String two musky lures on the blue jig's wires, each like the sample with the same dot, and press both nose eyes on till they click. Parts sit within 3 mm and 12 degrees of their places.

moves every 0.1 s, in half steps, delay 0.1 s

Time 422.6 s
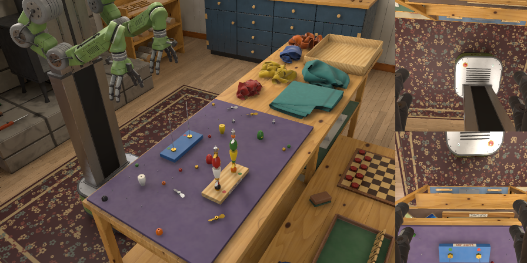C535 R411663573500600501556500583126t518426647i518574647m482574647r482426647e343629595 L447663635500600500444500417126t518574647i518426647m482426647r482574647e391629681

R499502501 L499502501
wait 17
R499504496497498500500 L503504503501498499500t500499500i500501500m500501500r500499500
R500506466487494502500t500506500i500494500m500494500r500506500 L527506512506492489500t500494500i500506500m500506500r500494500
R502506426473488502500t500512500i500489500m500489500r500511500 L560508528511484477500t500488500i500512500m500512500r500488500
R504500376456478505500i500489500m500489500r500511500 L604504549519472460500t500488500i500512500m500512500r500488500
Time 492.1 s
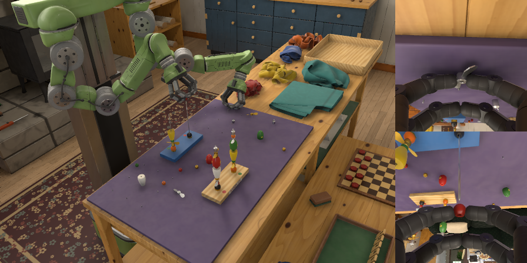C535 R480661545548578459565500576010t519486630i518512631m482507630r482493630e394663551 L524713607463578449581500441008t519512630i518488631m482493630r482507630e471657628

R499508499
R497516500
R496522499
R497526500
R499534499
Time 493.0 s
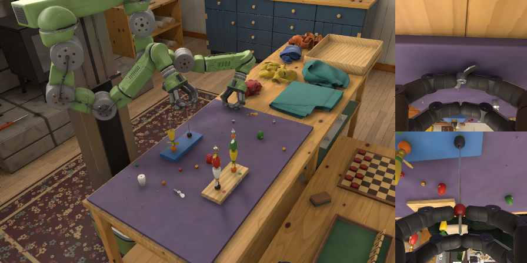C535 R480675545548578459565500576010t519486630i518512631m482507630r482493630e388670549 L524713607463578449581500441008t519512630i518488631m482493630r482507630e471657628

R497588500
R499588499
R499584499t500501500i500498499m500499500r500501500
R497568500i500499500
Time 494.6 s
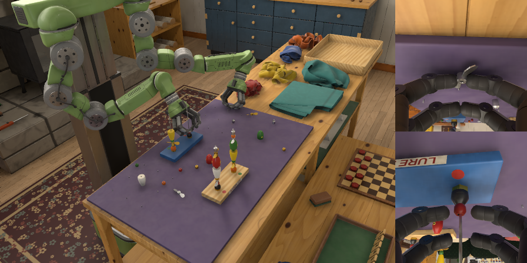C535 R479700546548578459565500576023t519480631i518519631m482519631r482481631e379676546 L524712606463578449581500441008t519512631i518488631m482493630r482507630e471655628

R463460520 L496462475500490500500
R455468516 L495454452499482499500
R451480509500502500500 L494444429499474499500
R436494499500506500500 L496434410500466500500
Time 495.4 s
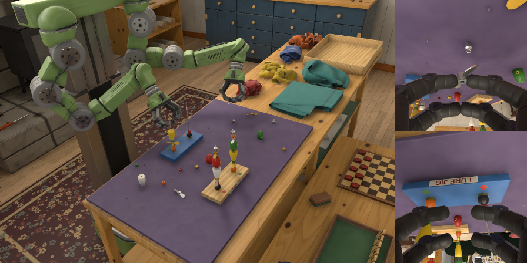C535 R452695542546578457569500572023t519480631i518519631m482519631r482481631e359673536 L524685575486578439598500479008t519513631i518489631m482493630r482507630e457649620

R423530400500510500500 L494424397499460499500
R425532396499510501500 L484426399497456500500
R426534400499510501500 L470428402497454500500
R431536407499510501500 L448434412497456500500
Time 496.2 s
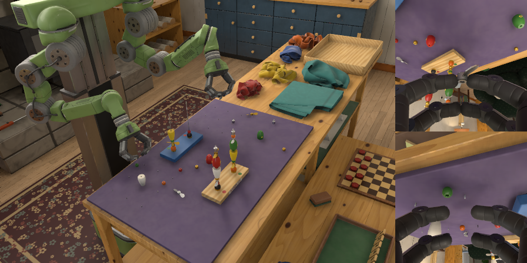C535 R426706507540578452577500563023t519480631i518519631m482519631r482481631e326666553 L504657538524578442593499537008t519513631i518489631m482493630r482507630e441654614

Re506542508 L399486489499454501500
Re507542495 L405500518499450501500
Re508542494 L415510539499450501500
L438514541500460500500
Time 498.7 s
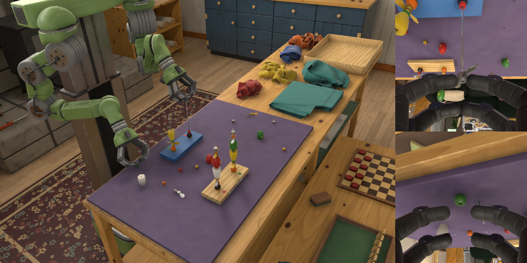C535 R426711505540578451577500563017t519483631i518517631m482517631r482483631e326666554 L479663544548578459564500577008t519512631i518489631m482493630r482507630e428661629

R500520500t500504500i500494500m500495500r500505500e500494500 L501516501e501512496
Rt500503500i500494500m500495500r500505500e501532499 L501514501e501510496
Rt500498500i500499500m500495500r500505500e501534499 L500512500t500499500i500501500m500501500r500499500
Rm500495500r500505500e499534499 Lt500501500i500499500m500499500r500501500
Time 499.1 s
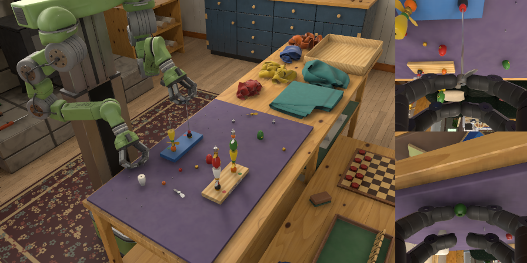C535 R426713505540578451578500563011t519486631i518513632m482512631r482488631e326665554 L479665545548577459564500577008t519512631i518488631m482493630r482507630e428663628

Rm500495500r500505500e500534497 Lt500502500m500498500r500502500
Rm500495500r500505500e500534497 Lt500503500i500498500m500497500r500503500
Rt500501500i500499499m500499499r500501499e500534497 Lt500503500i500497500m500497500r500503500
Rt500502500i500497499m500499499r500501499e500534497 Lm500497500r500503500
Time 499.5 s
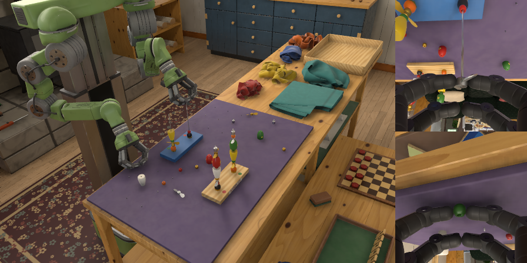C535 R426713505540578451578500563013t519484630i518513631m482507631r482493631e326665554 L479665544548578460564500577013t519515631i518486631m482490630r482509630e428663629

Re500534497 Lt500499500i500499500m500495500r500505500
Rt500502500m500498499r500502499e500534497 L500500500t500499500
Ri500497499e500534497 L501492501
Re500534497 L501484501e506496484
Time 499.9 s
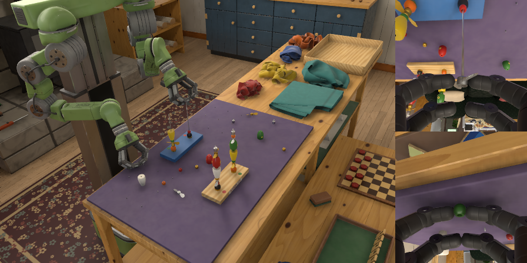C535 R426713505540578451577500563011t519486630i518512630m482507630r482493630e326665554 L479665544548578460564500577014t519515631i518485631m482486630r482514630e428663628

Re500534497 L501482501e508498480
Re500534497 L501482501e508498480
Re500534497 L501490501
Re500534497
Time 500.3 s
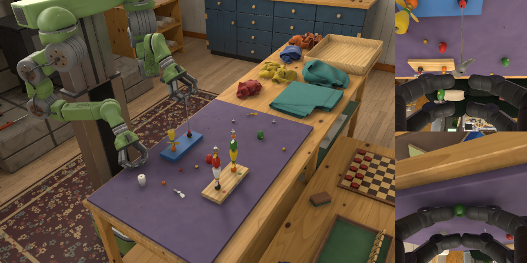C535 R426713505540578451577500563011t519486630i518512630m482507630r482493630e326665554 L480661545548578459564500577014t519515631i518485631m482486630r482514630e429663625

Re500534497
Re500534497
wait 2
Lt500496499i500503499m500502500r500497500
Lt500494499i500505499m500504500r500495500
Lt500494500i500505500m500504500
Li500505500m500505500r500495500
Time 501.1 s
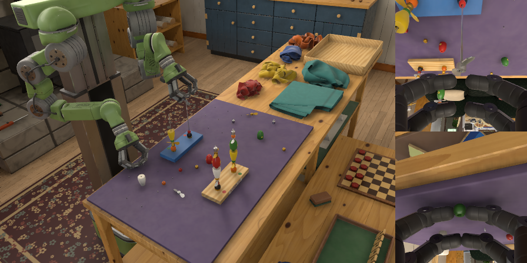C535 R426713505540578451577500563011t519486630i518512630m482507630r482493630e326665554 L480661545548578460564500577004t519509630i518489630m482489630r482510630e429663625

Lt500497500i500505500m500505500r500495500
Lt500497500i500505500r500495500
Lt500496500i500505500m500505500r500496500
L500510500t500499499i500503498m500503498r500497498
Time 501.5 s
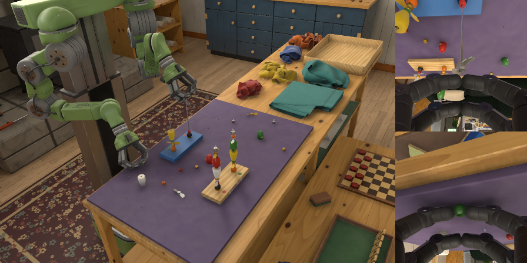C535 R426713505540578451577500563011t519486630i518512630m482507630r482493630e326665554 L480661545548578460564500577000t519507631i518493631m482493631r482506631e429663625

Re497498503 L499518501t500496497i500508496m500508496r500492496e501510499
L499522501t500498499i500504498m500504498r500496498e499514499
Re500500500 L500524500t500494497i500509495m500509495r500490495e500514497
L503526500t500486491i500521485m500521485r500479484e499510501
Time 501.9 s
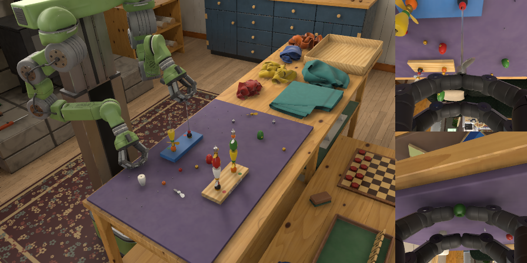C535 R426713505540578451577500563010t519486630i518512630m482507630r482493630e326665554 L479663545549577459564500577000t519506630i518495630m482494630r482505631e429666626

L503526500t500479483i500530472m500530472r500470471e497506503
L503526500t500478482i500531471m500531470r500469469e497504503
Lt500480484e499504501
Li500530473m500531471r500469470
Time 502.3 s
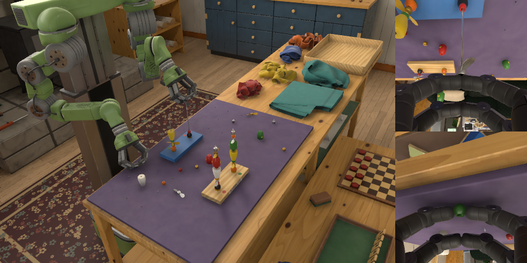C535 R426713505540578451577500563010t519486630i518512630m482507630r482493630e326666554 L479664545548577459564500577000t519505628i518495628m482494630r482504630e429666626

hold
L503520500r500470471
L503510500t500485489i500524482m500524480r500476479
L501500501t500496497i500509495m500510493r500491493
Lt500504502i500497501m500497500r500504500
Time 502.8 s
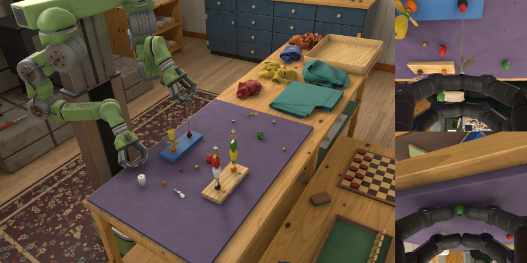C535 R426713505540578451577500563010t519486630i518512630m482507630r482493630e326666554 L479664545548578460564500577000t519506629i518495629m482495630r482505630e429666625

L501500501t500504502i500495502m500496501r500505501
L500500500
L500502500t500502501
L501510499r500501500
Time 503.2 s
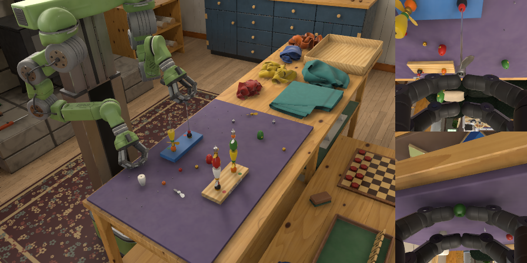C535 R426713505540578451577500563010t519486630i518512630m482507630r482493630e326666554 L479664545548578460564500577002t519509630i518491630m482491630r482509631e429666626

L501518499
L500526500
L503536500
L503548500t500501503
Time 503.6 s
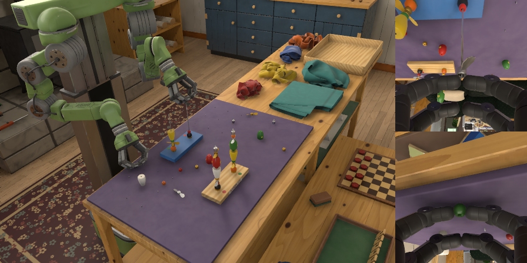C535 R426713505540578451577500563010t519486630i518512630m482507630r482493630e326666554 L479665545548577459564500577000t519508628i518492628m482491630r482509631e429667627

L503554500i500497503
L503554500t499503504i500497504
L503548500t499503505
L501536499i500497505
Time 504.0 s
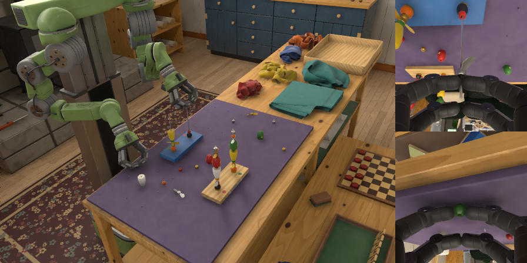C535 R426713505540578451577500563010t519486630i518512630m482507630r482493630e326666554 L479672545548578459564500577000t518508628i518492628m482491630r482509631e428669629

Lt500504506i500496506
L504512498
L504504498t500505506i500495506
L504496498i500495505
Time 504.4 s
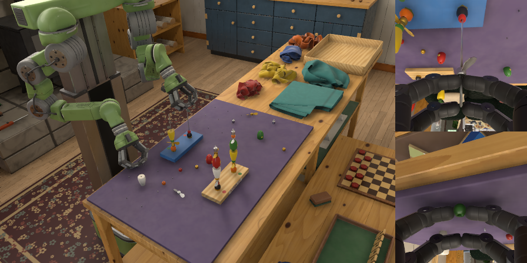C535 R426713505540578451577500563010t519486630i518512630m482507630r482493630e326666554 L479671545548578460564500577003t518510632i518491632m482491630r482509631e428669629

L504490498t501505504i500495504
L503492500t501500499i500496502
L500498500t500497496i500500498
Lt500497496i500503496
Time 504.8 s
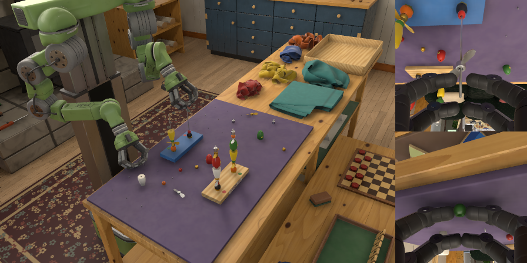C535 R426713505540578451577500563010t519486630i518512630m482507630r482493630e326666554 L479670545548578460564500577009t519512633i518487634m482491630r482509631e428668628

hold
R500502500 L500500500t500502499i500500498m500497500r500503500
R501486501 L493488507t500508500i500493499m500491500r500508500
R504466501 L484474515t500509500i500491500m500490500r500510500
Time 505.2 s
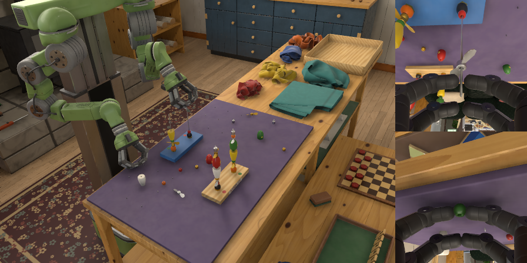C535 R426712505540578451577500563011t519485631i518512630m482507630r482493630e326666554 L479669545548578460564500577008t518512631i518488630m482488630r482512630e428668629

R512442505500498500500 L478460521
R520424513500494500500 L484456521
R531404520500492500500 L509468508
R541392524500490500500 L539486490500498500500
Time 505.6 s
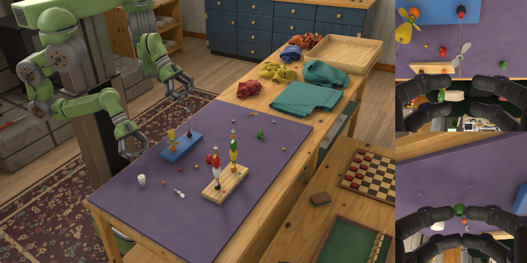C535 R430696508542578453575500566011t519485631i518512630m482507630r482493630e330666550 L476660549548577459564500577022t518519631i518481631m482481631r482519631e428664629

R552390526500486500500 L575504471500496500500e523500440
R562396527500484500500 L599516457500496500500
R573404529501484501500 L613528454500496500500
R582410532500482500500 L616538457500496500500
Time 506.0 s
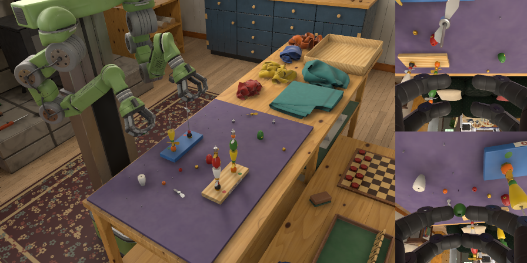C535 R442673514546578458568500574011t519485631i518512630m482507630r482493630e348666544 L495662541549578461562500578023t519519631i518481631m482481631r482520631e434665616

R587422536500480500500 L616548462499494499500
R585438537500478500500 L612558467499494499500
R569460531500480500500 L608568471499494499500
R549480523500484500500 L605572474499494499500
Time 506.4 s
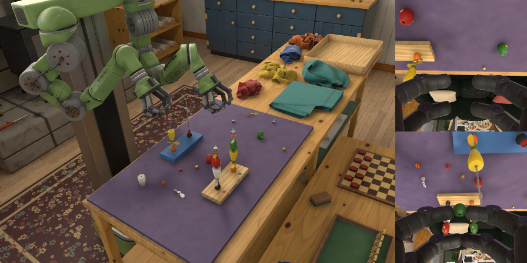C535 R460660521551578465556500583011t519485631i518512630m482507630r482493630e368661543 L519674533550579463559500581023t518519631i518481631m482481631r482520631e445666606

R528502514 L605574474498494496500
R513516509500496497500 L605572474498494496500
R502518504 L605570474499494499500
L606568473499496499500
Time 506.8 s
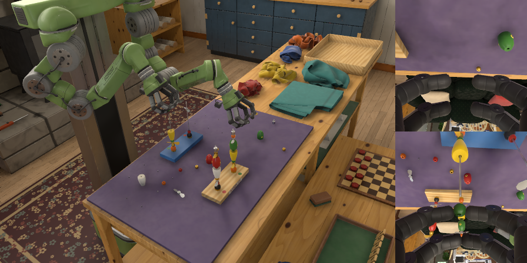C535 R464661523553578466553500585011t519485631i518512630m482507630r482493630e371662543 L545690527552578466555500583023t518519631i518481631m482481631r482520631e456667599

L609566473500496497500
Re551542501 L609564473500496497500
R499502501 L606558473499496499500
L597550475499496499500
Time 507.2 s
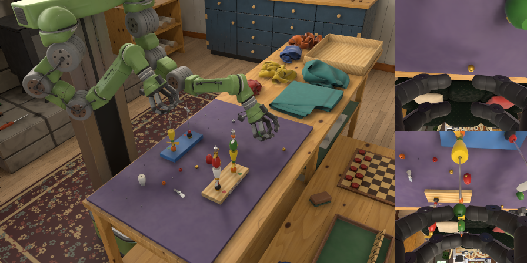C535 R464661523553578467553500585011t519485631i518512630m482507630r482493630e370662543 L565701522552579467553500585023t519519631i518481631m482481631r482520631e472662590

L574538481
L548526487498498496500
L521514495
hold
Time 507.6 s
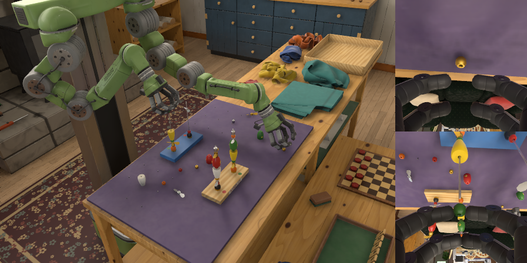C535 R464661523553578467553500585011t519485631i518512630m482507630r482493630e370662543 L577707519554578467552500586023t518519631i518481631m482481631r482520631e481656586

hold
L499500499500500500500
hold
hold
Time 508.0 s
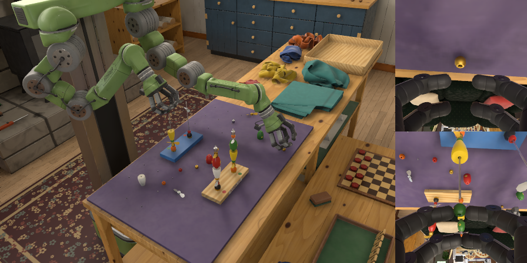C535 R464661523553578467553500585011t519485631i518512630m482507630r482493630e370662543 L577707519554578467552500586023t519519631i518481631m482481631r482520631e481656585

hold
Re552542502
hold
R496502502 L497498500
R496502502
hold
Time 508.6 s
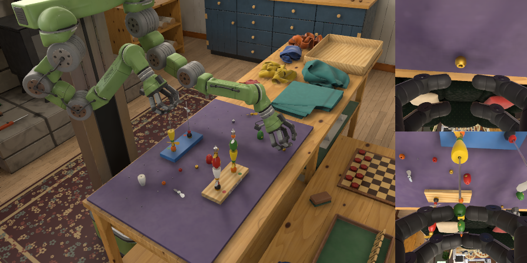C535 R464661523553578467553500585011t519485631i518512630m482507630r482493630e370662543 L577707519554578467552500586023t518519631i518481631m482481631r482520631e481656585

Re552542502
hold
R499506501 L499508501
R500512503 L499520501
R501518501e507508501 L500530500t500494500i500505500m500505500r500495500e501498499
R500522500e506510500 L499532499e504498496
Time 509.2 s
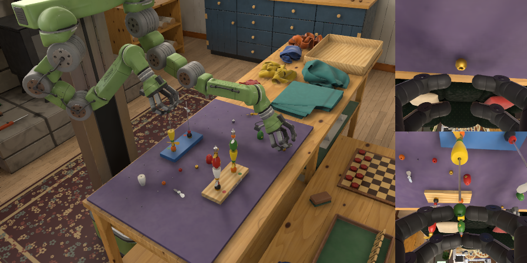C535 R464662523553578467553500585011t519485631i518512630m482507630r482493630e370663543 L577709519554578467552500586022t519519631i518481631m482481631r482520631e481656585

R497528500e503502500 L497526500i500505500m500505500r500495500e503502497
R496538502 Lt500497500i500505500m500505500r500495500
R496554502 L499504501t500498500i500505500m500505500r500495500
R499572501 Lt500498500i500505500m500505500r500495500
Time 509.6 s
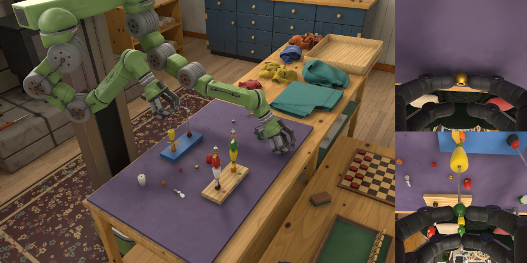C535 R464671523553578467553500585011t519485631i518512630m482507630r482493630e366666543 L576713518554578467552500586011t519513631i518486631m482487631r482513631e481657585

R499572501i500499500m500499500r500501500 Lt500502500i500500499m500505500r500495500
R499558501t500500499i500501500m500499500r500501500 Lm500505500r500495500
R499538501t500499500m500501500r500499500 Lm500505500r500495500
Rt500498500i500502500m500502500r500498500 Lt500499500i500502500m500501499r500499499
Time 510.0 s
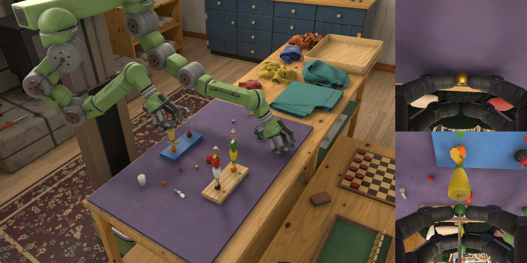C535 R464683523553578467553500585012t519485631i518513631m482507631r482493631e362670543 L577713518554578467552500586012t518514630i518486630m482493631r482507631e481656585

Rt500497500i500502500m500503500r500497500 Li500503500m500501499r500499499
Rt500497500i500503500m500504500r500496500 Lt500498500
Rt500494500i500506500m500511500r500489500
Rt500497500i500505500 Li500503499
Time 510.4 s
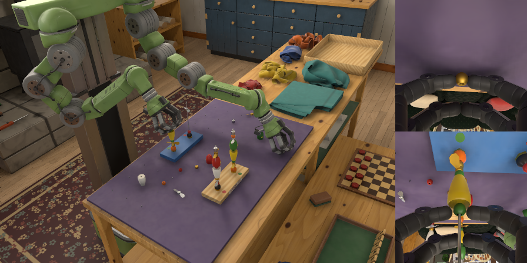C535 R464683523554578467553500585017t519482631i518515631m482510631r482490630e361670543 L577713519554578467552500586011t518513630i518487631m482493630r482507630e481656585

Rt500499500
hold
R493494505t500498500i500503500m500504500r500496500 L497494503
R483482509t500494500i500507500m500507500r500493500 L496476502
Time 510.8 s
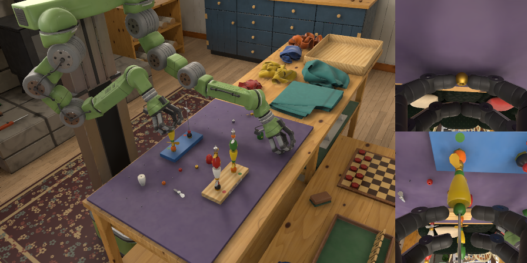C535 R464682524553578467553500585024t519480631i518520631m482520631r482480631e361670543 L576713519554578468552500586010t518513631i518487631m482493630r482507630e481657585

R471466517e496492496 L482460505
R457454523e498500496 L457454512500502500500
R451460521500506500500e501508496 L427452520500504500500
R455478513500514500500 L403446525500504500500e429542538
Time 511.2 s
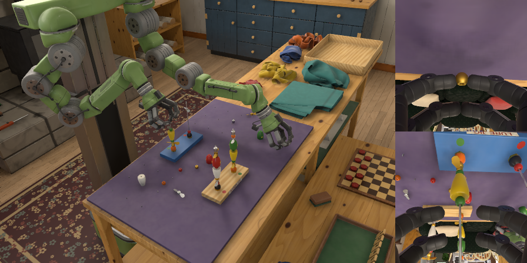C535 R456674527553578466554500584036t519474631i518526631m482526631r482474631e359670542 L568704521553578467553500585010t518513631i518487631m482493630r482507630e474660589

R452494508500526500500e497498492 L389442529500506500500
R438508503500542503500e491492483 L384442532500506500500e457518523
R433518490499552501500 L382442531500506500500
R437532474499556501500e488496489 L382444531500506500500
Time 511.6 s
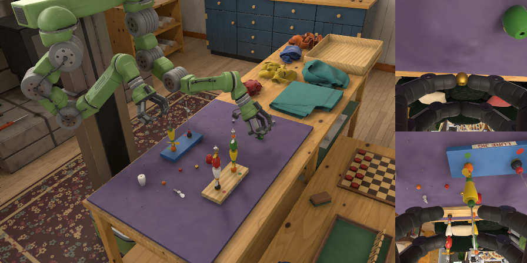C535 R446674528544578456571500571036t519474631i518526631m482526631r482474631e355669538 L548692526552578465556500583010t518513631i518487631m482493630r482507630e457667598

R449546456500556500500 L382444531
R465558435500556500500 L384440529501506501500
R477566416500558500500 L385442531501506501500
R483568403500558500500 L384442532500506503500
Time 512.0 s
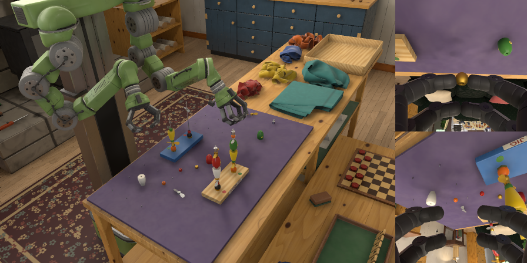C535 R435686514520578441595500532036t519474631i518526631m482526631r482474631e354671540 L520678534552577463559499581010t518513631i518487631m482493630r482507630e444669608

R486562397499558501500 L384444532500506503500
R488554394499558501500 L382442531501506501500
R490544396499558499500 L385444530501506501500
R491538397499556499500 L389446529500506503500
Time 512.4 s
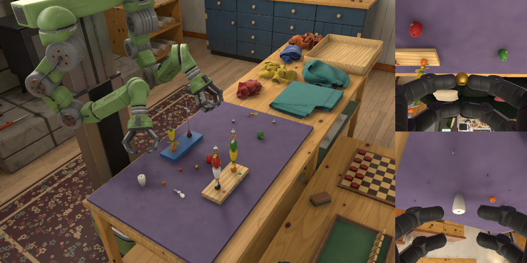C535 R432697492493578438599500489036t519474631i518526631m482526631r482474631e364674545 L496666540550577461562499578010t518513631i518487631m482493630r482507630e434666617

R492530411499546499500 L405456524
R496520436499532499500 L429470519501504501500e489486517
R497512462499518499500 L452490513e495498509
R499506483e513502495 L473510505e497506506
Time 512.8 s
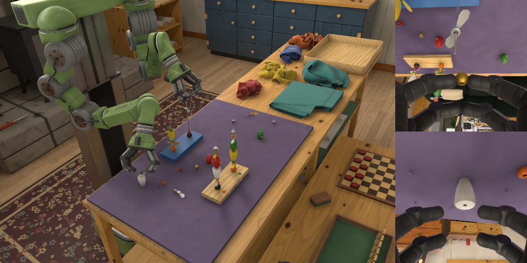C535 R430702478478578442593500464036t519474631i518526631m482526631r482474631e375675542 L481659544549577460564499577010t518513631i518487631m482493630r482507630e430664623

Re504492498 L487518502
hold
R500500503500500500500
hold
